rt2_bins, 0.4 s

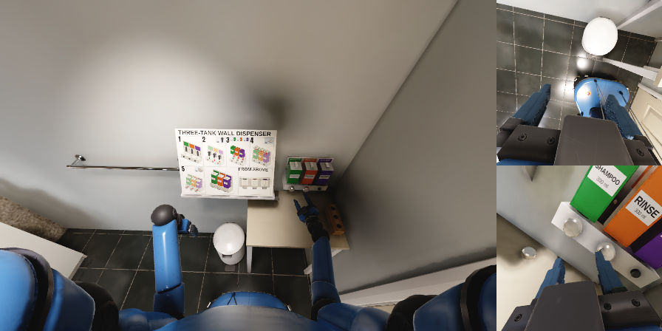R 600 -272 127, 97 18 -17, 24 -68 69, 54. L 382 300 166, 10 0 -99, 0 -100 0, 94. Base. Camera 110 2 925, 68 2 -74, 3 -100 0

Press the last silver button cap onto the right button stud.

0 127 137 120 74 135 148 109 128 128 128 128 128 128 0 128 128 128
